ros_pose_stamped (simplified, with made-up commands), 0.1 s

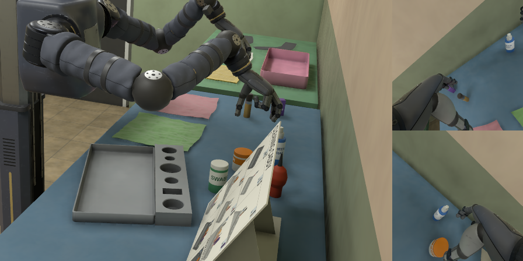R 623 -62 169, 0 0 -100, 100 4 0, 85, tips 15 -4 124, 23 94 126, 6 98 125, -10 40 66, -21 39 60. L 512 314 231, 0 0 -100, -100 0 0, 96, tips 15 12 123, 21 -106 124, 4 -106 125, -13 -107 122, -28 -104 102. Base. Camera 594 -1490 669, -9 92 -37, 99 13 9
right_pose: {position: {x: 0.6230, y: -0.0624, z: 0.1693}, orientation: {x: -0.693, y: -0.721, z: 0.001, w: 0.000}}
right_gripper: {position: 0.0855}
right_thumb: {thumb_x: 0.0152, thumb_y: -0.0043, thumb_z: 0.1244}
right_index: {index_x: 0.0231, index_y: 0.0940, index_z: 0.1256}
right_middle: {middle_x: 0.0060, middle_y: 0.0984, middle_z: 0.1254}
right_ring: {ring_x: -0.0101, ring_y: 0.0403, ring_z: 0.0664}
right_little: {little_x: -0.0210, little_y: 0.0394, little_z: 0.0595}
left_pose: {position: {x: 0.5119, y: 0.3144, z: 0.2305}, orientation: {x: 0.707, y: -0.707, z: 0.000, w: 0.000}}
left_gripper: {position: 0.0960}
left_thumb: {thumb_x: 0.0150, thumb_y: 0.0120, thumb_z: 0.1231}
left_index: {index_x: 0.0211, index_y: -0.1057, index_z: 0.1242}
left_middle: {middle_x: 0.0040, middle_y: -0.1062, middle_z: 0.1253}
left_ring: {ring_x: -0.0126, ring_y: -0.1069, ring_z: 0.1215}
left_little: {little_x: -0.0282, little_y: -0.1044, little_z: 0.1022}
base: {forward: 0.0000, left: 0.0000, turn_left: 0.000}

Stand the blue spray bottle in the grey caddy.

right_pose: {position: {x: 0.6594, y: -0.0398, z: 0.1841}, orientation: {x: -0.660, y: -0.751, z: 0.001, w: 0.001}}
right_gripper: {position: 0.0690}
right_thumb: {thumb_x: 0.0152, thumb_y: 0.0043, thumb_z: 0.1243}
right_index: {index_x: 0.0241, index_y: 0.0880, index_z: 0.1257}
right_middle: {middle_x: 0.0060, middle_y: 0.0903, middle_z: 0.1253}
right_ring: {ring_x: -0.0102, ring_y: 0.0405, ring_z: 0.0664}
right_little: {little_x: -0.0207, little_y: 0.0393, little_z: 0.0595}
left_pose: {position: {x: 0.5115, y: 0.3148, z: 0.2306}, orientation: {x: 0.707, y: -0.707, z: 0.000, w: 0.000}}
